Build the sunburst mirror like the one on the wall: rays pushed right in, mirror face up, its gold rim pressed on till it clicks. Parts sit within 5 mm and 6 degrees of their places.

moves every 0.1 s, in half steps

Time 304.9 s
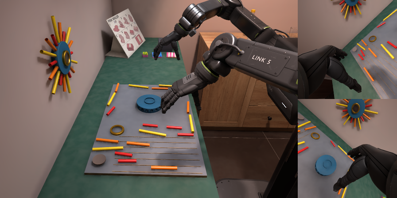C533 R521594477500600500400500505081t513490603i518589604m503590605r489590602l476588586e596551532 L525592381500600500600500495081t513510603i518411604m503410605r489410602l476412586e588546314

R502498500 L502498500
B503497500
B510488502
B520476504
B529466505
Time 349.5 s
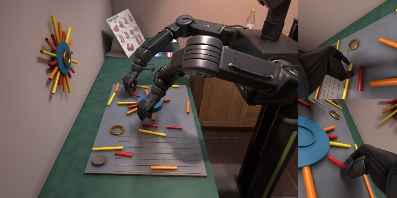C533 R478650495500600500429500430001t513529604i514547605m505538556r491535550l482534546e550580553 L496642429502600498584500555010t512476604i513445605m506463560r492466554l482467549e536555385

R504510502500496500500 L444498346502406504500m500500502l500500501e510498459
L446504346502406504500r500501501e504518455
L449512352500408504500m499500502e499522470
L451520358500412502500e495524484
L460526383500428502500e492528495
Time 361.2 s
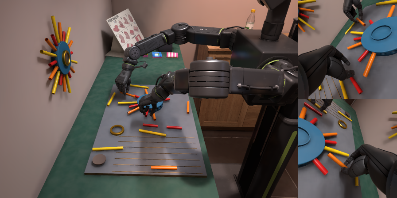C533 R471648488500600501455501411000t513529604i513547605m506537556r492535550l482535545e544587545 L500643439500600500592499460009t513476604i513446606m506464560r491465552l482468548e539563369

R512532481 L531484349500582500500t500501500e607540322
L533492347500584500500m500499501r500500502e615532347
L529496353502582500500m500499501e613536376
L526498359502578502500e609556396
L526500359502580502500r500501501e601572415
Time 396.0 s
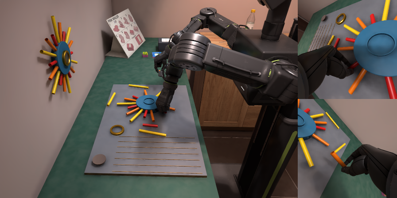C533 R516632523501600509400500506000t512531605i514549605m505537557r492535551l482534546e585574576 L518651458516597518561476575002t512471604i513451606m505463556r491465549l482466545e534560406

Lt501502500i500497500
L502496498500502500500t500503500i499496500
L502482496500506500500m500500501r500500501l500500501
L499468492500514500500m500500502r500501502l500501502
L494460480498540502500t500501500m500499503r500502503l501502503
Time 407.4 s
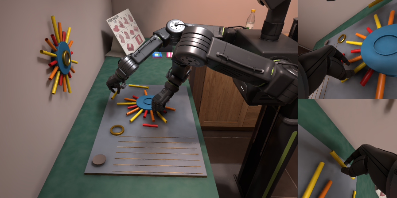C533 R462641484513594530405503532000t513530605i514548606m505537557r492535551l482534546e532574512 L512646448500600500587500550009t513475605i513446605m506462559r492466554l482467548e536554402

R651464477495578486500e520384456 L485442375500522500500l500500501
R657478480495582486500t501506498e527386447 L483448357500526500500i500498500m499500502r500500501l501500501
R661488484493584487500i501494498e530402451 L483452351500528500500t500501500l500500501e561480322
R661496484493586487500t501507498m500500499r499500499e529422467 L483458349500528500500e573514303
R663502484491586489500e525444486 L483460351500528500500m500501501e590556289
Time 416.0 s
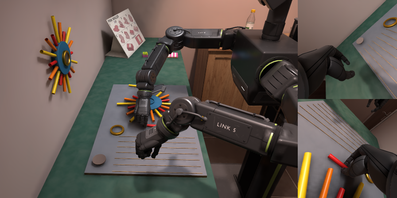C533 R497653435500600499486499401002t512529605i513550607m506537562r492533556l482533550e533586520 L500624364500600500600500499011t513477605i513444605m505464563r492467556l482467550e588577324

Rt501506498i501493497m500500498r500500498l501501498
Rm500500497
Rt500508498i501490497r500500497
Rm500500497l500500498
R502500504i501491498m500500497r500500498l500500498
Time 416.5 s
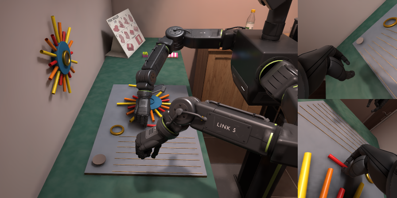C533 R497653435500600499486499401000t512530604i513548606m506537559r492533553l482533547e533586520 L500624364500600500600500499011t513477605i513444605m505464563r492467556l482467550e588577324

Rr500500498
R502498504
R502488504m500500498r500501498l500501498
R503474508500504500500e500476504 Le498500500
R507452530500520500500
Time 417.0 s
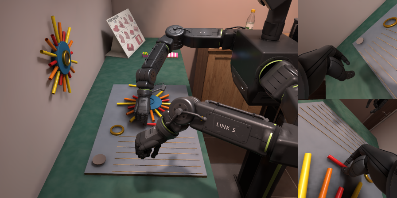C533 R497651435500600500485500401000t512530605i513547606m506537556r492534550l482534545e533585520 L500624365500600500600500499011t513477605i513444605m505464563r492467556l482467550e588577324

R509436561500542500500
R515434599502566502500
R519446629500584500500e552390594
R525462646500596500500e562430607
R526474654498604498500
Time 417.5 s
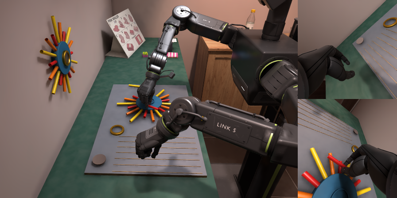C533 R500640457500600501439501421000t512530605i513547606m506537555r492534550l482534545e541565536 L500624364500600500600500499011t513477605i513444605m505464563r492467556l482467550e588577324

R524484657498608500500
R522492659498610502500
R520502659500610502500e566524589
R520512659502608502500e561526573
R519532647502600502500e549530556
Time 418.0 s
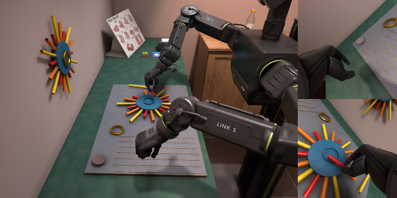C533 R504640489500600499401500484000t512530605i513547606m506537555r492534550l482534545e555568557 L500624365500600500600500499011t513477605i513444605m505464563r492467556l482467550e588577324

R518550631502588500500e536538541
R514558595502564500500e518536523
R509556557502538500500t502507498r500501499
R506540528
R503522512502508500500
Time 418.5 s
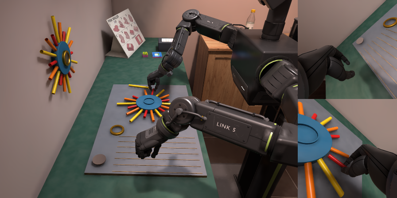C533 R506650504500600500402500519000t513530605i513547606m506537555r492535549l482534545e559575562 L500624365500600500600500499011t513477605i513444605m505464563r492467556l482467550e588577324

hold
hold
hold
R502498498
R501498494
R501498488
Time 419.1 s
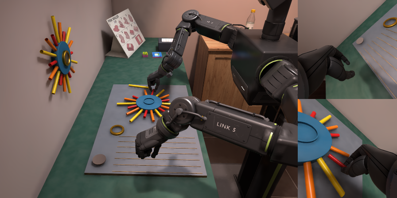C533 R506651504500600500402500520000t513530605i513547606m506537555r492535549l482534545e559575562 L500624365500600500600500499011t513477605i513444605m505464563r492467556l482467550e588577324

R499498486
R499498484
R499500486
R499500490
hold
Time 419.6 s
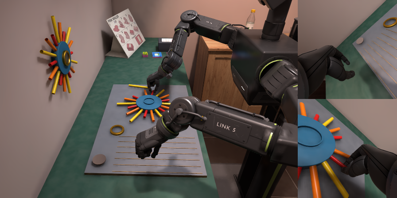C533 R506651501500600500402500520000t513530605i513547606m506537555r492535549l482534545e556575560 L500624365500600500600500499011t513477605i513444605m505464563r492467556l482467550e588577324

hold
hold
hold
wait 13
R501498494 L489500507500506500500t500506500i500494500
R501498486 L473506514500514500500t500512500i500488500
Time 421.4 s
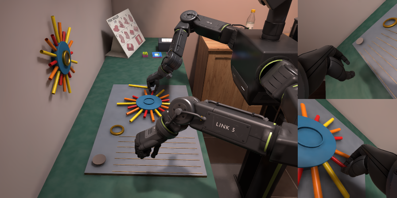C533 R506651500500600500402500520000t513530605i513547606m506537555r492535549l482534545e556575560 L499624365500600500600500497015t513480605i513442605m505464563r492467556l482467550e588577324

R498498480 L444516529500530500500t500516500i500484500
R496500478t500505498i501494498 L417528541500544500500t500516500i500484500
R497500484t500502500i500498500 L394540554500556500500e388472552
R499500490t500499500i500501500 L381546561500562502500
R502498496t500499500i500501500 L373550563500566502500
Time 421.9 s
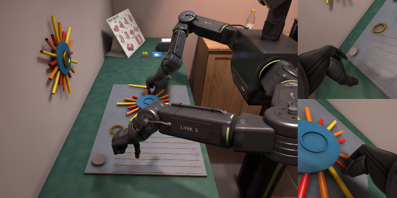C533 R505651497500600500402500520002t513529605i513549606m506537555r492535549l482534545e553576557 L481632374502600500593498464041t513497605i513424605m505464563r492467556l482467550e570573332

Rt501498500i500502500 L371552564500566504500
Rt501498500i500502500 L377554561500564504500
R502496500500498500500t500495500i499506499m500500501r500500501l500500501 L391558558502558504500
R502484502500496500500i500505499m500499503r500500502l500499502 L422554545502542504500
R499470506500490500500t499499499i499503499r500500503l500499503e513480511 L453546532502528504500
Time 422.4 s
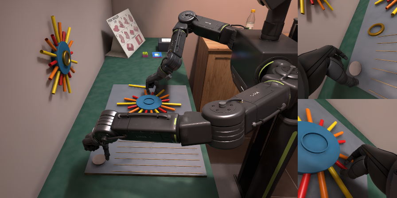C533 R505649496500600500402500519009t513524605i513554605m506537557r492535550l482534546e553575557 L458643384501600500572499431042t513498605i513423605m505464563r492467556l482467550e546583351

R489458517500468500500i500501500m500499503r500500503e533472527 L479530516
R479452530500440500500t500499500i500501500m500499503r500500503e554476543
R468460543500416500500t500499500l500500501e569494556
R460472552498402500500r500500502l500500501e567508552
R459484554498398500500m500501501l500500501e550514538
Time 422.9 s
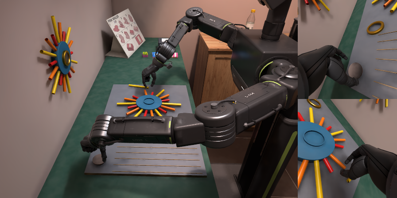C533 R500643503502600501404502471009t513524604i513555605m506535561r492535554l482533548e563572565 L457645386500600500569500428042t513498605i513423605m505464563r492467556l482467550e543587356

R457490554498400502500l500500501e526514520
R454494552498402504500m499501501r500499501e511530511
R454498550496402504500m499501501l501500501
R458506550496400504500l501499501
R460514546496400502500m500500501l501500501
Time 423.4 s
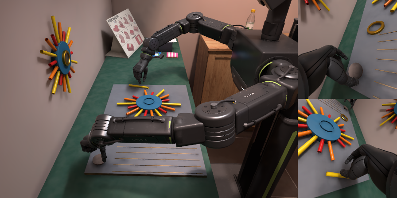C533 R490643515501600502444503417010t513524604i513555605m505537562r492534555l482533550e565578568 L457645386500600500570500428042t513498605i513423605m505464563r492467556l482467550e543587356

R469522537494414503500
R478528524494438503500
R489526513496462502500
hold
R500506502500492502500
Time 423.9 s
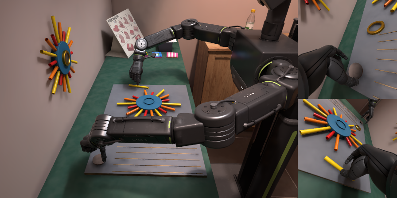C533 R486648519500600500476500403010t513524604i513555605m505536562r492534555l482533550e558586562 L456645386500600500570500428042t513498605i513423605m505464563r492467556l482467550e543587356

hold
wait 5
R502498498 L504498498
hold
hold
L502498500
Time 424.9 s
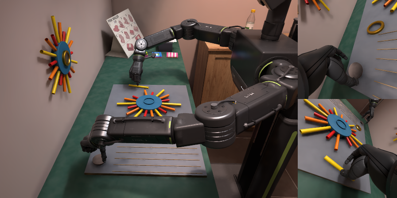C533 R486648519500600500477500403010t513524604i513555605m505536562r492534555l482533550e558586562 L457645385500600500570500428042t513498605i513423605m505464563r492467556l482467550e543587356

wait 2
R504508500 L504512500
R504518500 L504526500
R502524500500502500500 L504532500
R502524500t500502500i500498500 L504528502t500498500i500503500
R502520500t500504500i500495500 L504520502t500496500i500505500
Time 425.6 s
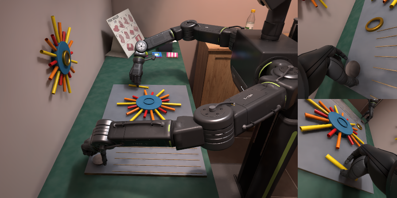C533 R486651519500600500476500403009t513524604i513555605m505536562r492534555l482533550e558588562 L457650385500600500570500428042t513498605i513424605m505464563r492467556l482467550e543589356

R502514500t500504500 L502514502t500496500i500505500
Rt500504500i500495500 Lt500496500i500505500
R502502500t500504500i500495500 Lt500497500i500505500
Rt500504500i501495500 Lt500497500i500505500
Rt500502499i500497499 Lt500497500i500505500
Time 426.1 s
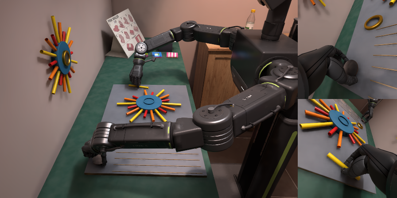C533 R486653518500600500476500403002t513528605i513550606m505536562r492534555l482533550e558589561 L457652386500600500570500428032t513492605i513432605m505464563r492467556l482467550e543590357

Rt501505498i501494497m500500498r500500498l500500498 Lt500496500i500505500
Rm500500497 Lt500496500i500505500
Rt500507498i501493498r500500497l500500498 Li500503500m500500499
Rm500500497l500500498 Lt500494500i500505500m500500497r500500498l501500498
Rm500500497r500500498l500500498
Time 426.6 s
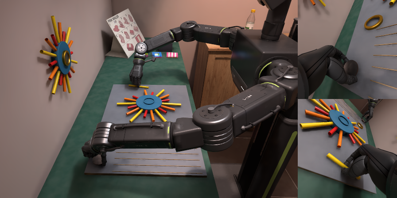C533 R486653519500600500476500403000t512529604i513548605m505536559r492534553l482533548e558589561 L457652386500600500570500428030t512491605i513434606m505464562r492467555l482467550e543590357

Rt501507499r500500498 Lt501493499i501507499m500500497r500500497
Lm500500497l500500498
Rm500500498r500501498l500501498 Lr500500498l500500498
L504498500t500493500i500507499m500500498r500500498
hold
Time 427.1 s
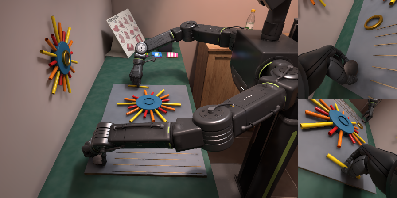C533 R486653519500600500476500403000t512530605i513548605m505537556r492534550l482534545e558589561 L457652386500600500570500428029t513491604i513435605m505464557r492467552l482467547e543591357

R502500500 Lm500499498r500499498l500499499
hold
hold
R502494500
R502482500e498484498
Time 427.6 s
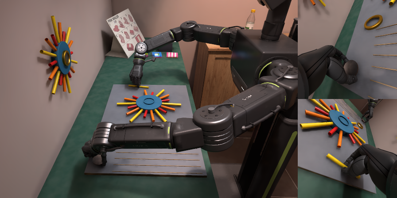C533 R486653519500600500476500403000t512530605i513548605m505537556r492535550l482534545e558589561 L457652385500600500570500428030t513491605i512435605m505463556r492466550l482466546e543590357

R501464492500510500500e502478504
R500442474500536500500e511462513
R500436456502562500500e517448515
R499448440502584500500
R498470432500596500500
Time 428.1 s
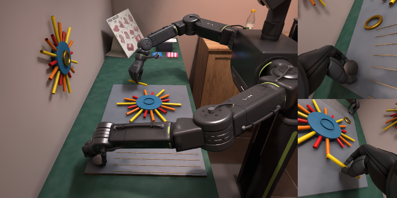C533 R486643512501600502444502417000t513530605i513548605m505537556r492535550l482534545e560580564 L457652385500600500570500428030t513491605i512435605m505463556r492466550l482466546e543590357

R498504430498598502500e482446479
R498530432496592502500e469474471
R499542448494566503500e467498471
R499542468494540503500
R501530486
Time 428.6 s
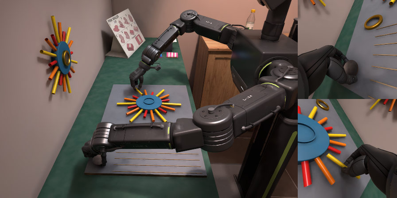C533 R485649501501600500411501454000t513530605i513548605m505537556r492535550l482534545e556575560 L457652385500600500570500428030t513491605i512435605m505463556r492466550l482466546e543590357

hold
R502506500500502502500
hold
hold
hold
Lt499493499r499499499l500500499
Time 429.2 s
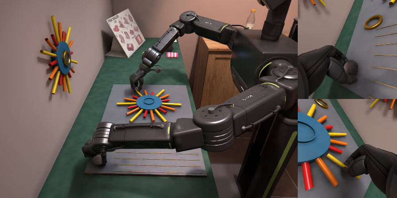C533 R485651501500600500411500455000t513530605i513548605m505537556r492535550l482534545e556576559 L457652385500600500570500428030t513491605i512435605m505463556r492466550l482466546e543590357

R504498500
R506498497
R507498493
R509498489
R509498487
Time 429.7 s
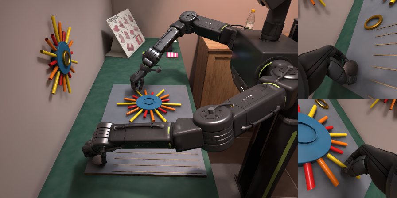C533 R486651500500600500411500455000t513530605i513548605m505537556r492535550l482534545e556576559 L457652385500600500570500428030t511491604i512435605m505463556r491465549l482466545e543590357

R509498485
R509498487
hold
hold
hold
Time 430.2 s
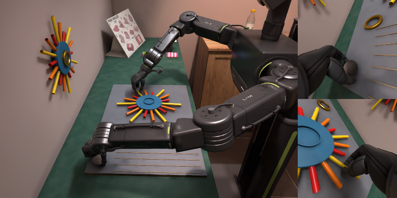C533 R487651498500600500411500455000t513530605i513548605m505537556r492535550l482534545e555576559 L457652385500600500570500428030t511491604i512435605m505463556r491465549l482466545e543590357

hold
R505500493t502508497i501493498r499501499 L504486504t501491500i501508499l500499500
R509500485i501492498m500501499 L507474509t501490500i501509499m500500499r500499499l500499499e502480498
R510498481t502509497m500501498r500501498l500500499 L519460534498500504500e507460485
R512498481t501506498i501493498m500500499r500500499 L534452561495500507500m500500498e512448477
R511498485t500502499i500498499m500499500r500499500 L550454590493500509500r500500499e512438481
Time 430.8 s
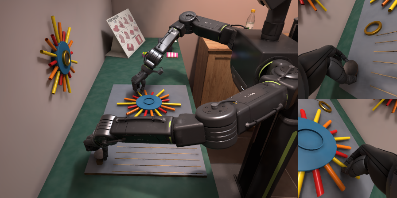C533 R488651496500600500411500455000t513530604i513548606m505538554r492536548l482534544e554576558 L459647390498600499570500428029t512490605i513435605m505463555r491464548l481465544e544585354

R509498489t500499500i500501500r500500501l500500501 L558460607491500511500
Rt500499500i500502500m500500501r500500501 L565470617491500511500
Rt500498500i500502500m500500501 L565476623489500511500
Rt500498500i499503500 L567480625489500511500
R502496500t500496500i499504500 L567482625489502511500e482454542
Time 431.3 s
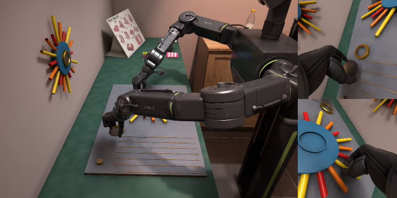C533 R489651494500600500411500455003t513528604i513550606m505537556r492535549l482534545e554576558 L470641413490599491570500428029t512490605i513435605m505463554r491464548l481465544e544571356

R502484504t500497500m500500501r500500501l500500501 L567486623491500511500e476472548
R505466510500502500500t500498500m500500502r500499503l501499502 L567488623491500511500
R513444537500510500500r500499504l501499503 L565488625491500511500
R524428568500520500500t500499500i500502499m500500502r500499504l500500502 L565490625489500513500
R535422603500530500500t500497500i500503499m500500502r500499503l500500501 L567492625489500513500
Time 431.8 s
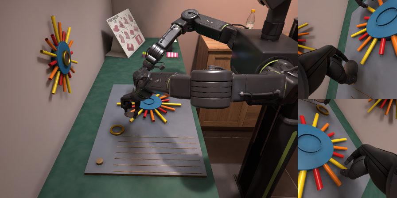C533 R490643499500600500409500459008t513525604i513554606m505537558r492534553l482534548e559573562 L482638438483597483569499428029t512490605i512435605m505463553r491464548l481465544e539567367

R543422625500538500500r500500502l500500501 L567492625489500513500e466494597
R548428638502542500500t500498500m500500502l500500501 L567496625491500513500e469494609
R549434644502542498500m500500502r500500501l500500501 L565498623491500513500
R549442640502542498500l500500501e607514547 L563504617491500513500
R544450631500540498500m500500502e598522538 L558508607491500511500
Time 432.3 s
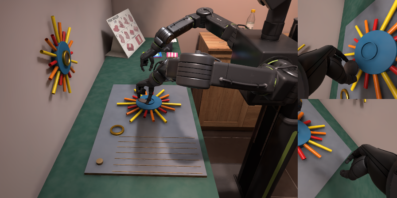C533 R498629527500600500401500486012t512522604i513557605m505537561r492534555l482534549e581574575 L495638463475594475570500428029t512490605i513435605m505463553r491464548l481465544e533566388

R537464603500532500500l501499501e577522525 L543514581493500509500
R527478574502522500500e552518516 L531518554
R516488543502512500500 L516514527
hold
hold
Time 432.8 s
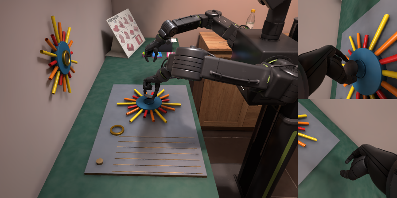C533 R503625542500600500400500501012t512522604i513557605m506537562r492534556l482533550e592577579 L501641474471592472570500428029t512490605i513435605m505463553r491464548l481465544e531568400

hold
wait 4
R502498496 L502500496
L499500494t502491499
hold
hold
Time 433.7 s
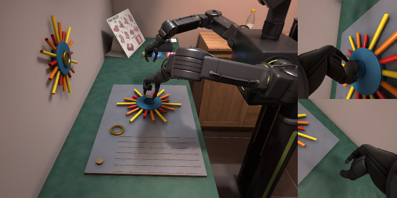C533 R503624542500600500400500501012t512522604i513557605m506537562r492534556l482533550e592577579 L501641474471592472570500428029t513490605i512435605m505463553r491464548l481465544e531568400

L502498498
hold
hold
L504506500498500502500
L506512499
L504516500
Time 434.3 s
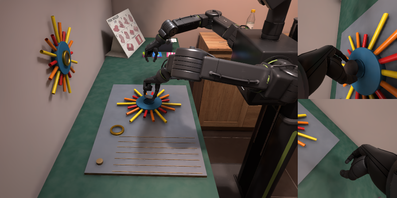C533 R503624542500600500400500501012t512522604i513557605m506537562r492534556l482533550e592577579 L501642474471591472570500428029t513490605i512435605m505463553r491464548l481465544e531568401

L504516500
L504514500
L504512500t499491499
hold
L504506500
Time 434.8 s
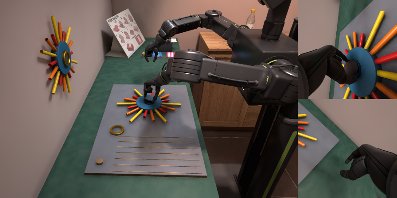C533 R503624542500600500400500501012t512522604i513557605m506537562r492534556l482533550e592577579 L501645474471591472570500428029t512490604i512435605m505463553r491464548l481465544e531570402

hold
L504502500t500493499i501507499
L504500500t500498500i500502500
Lt500501500i500499500
Lt500501500i500499500
